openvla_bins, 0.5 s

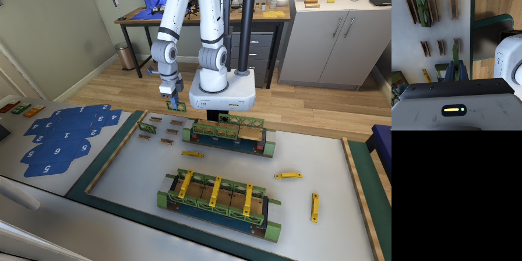R -85 -110 775, 9 69 72, 30 -70 64, 9. Camera 599, -10 -69 -72

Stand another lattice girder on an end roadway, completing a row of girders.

206 141 102 128 128 128 0
